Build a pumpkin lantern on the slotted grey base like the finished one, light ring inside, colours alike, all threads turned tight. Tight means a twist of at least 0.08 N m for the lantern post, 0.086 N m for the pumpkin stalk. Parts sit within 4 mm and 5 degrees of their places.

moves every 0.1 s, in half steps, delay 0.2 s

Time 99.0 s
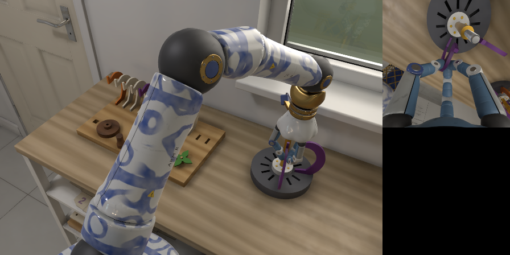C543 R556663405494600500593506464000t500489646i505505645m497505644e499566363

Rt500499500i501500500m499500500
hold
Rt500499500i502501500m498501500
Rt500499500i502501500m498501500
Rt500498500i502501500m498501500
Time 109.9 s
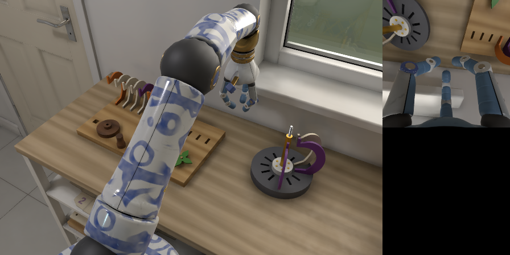C543 R527655450503600499439503579025t500479647i518510646m483510646e498576376

R389500555501470502500
R391500554501472502500
R409500545501478502500
R429504535501482502500
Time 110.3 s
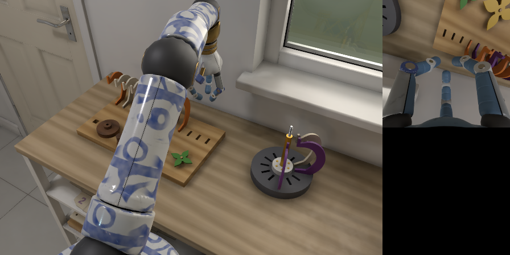C543 R503655461501600499424501565025t500479647i518510646m483510646e489579382

R454512522501488502500
R475520514
R491514505502498499500
R498506501502498499500
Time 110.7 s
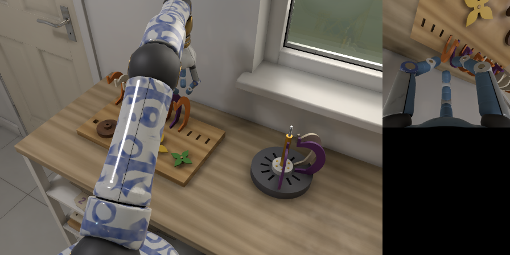C543 R488656469500600499416501554025t500479647i518510646m483510646e482585388

hold
hold
R502516501t500504499i499499500m502499500
R504532501500498500500t500506499i497498500m504498500
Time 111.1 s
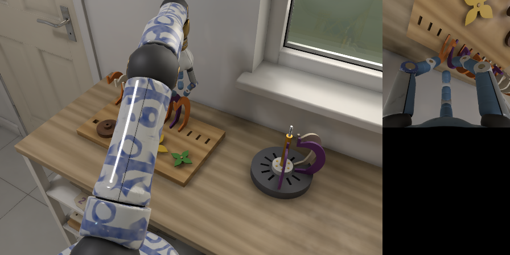C543 R486658469500600500415500553025t500479647i518510646m483510646e482586388

R504536501t500505500
R502528499t500504500i496498500m504498500
R499516498t500504500i496498500m504497500
Rt500505500m504497500
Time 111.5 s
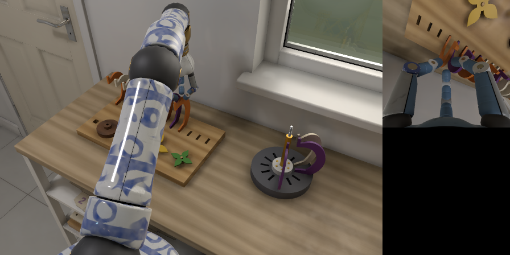C543 R487662470500600500415500552019t500484646i516509646m485509647e482587389

Rt500504500i496498500m504497500
R500494500t500499500m500500499
R500478500i496497500m500500499
R502460499i496497500
